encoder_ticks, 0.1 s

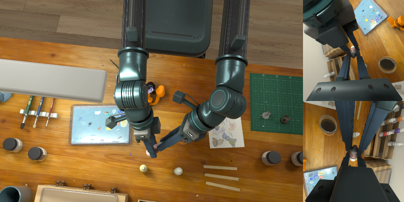R joints -6 209 209 14 -65 -92, 961 -23 143, 40 27 -88, 91 2 42, 23. L joints -2 192 215 36 -67 60, 946 2 174, 36 -56 -75, -79 24 -57, 17. Torso joints 614. Camera 1051 -17 955, -28 -4 -96, -12 99 0
1981,209,209,2212,1312,1001,23,2020,192,215,2457,1285,2729,17,614

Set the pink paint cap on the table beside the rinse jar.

1983,209,209,2216,1314,998,0,2020,193,216,2454,1281,3068,0,614
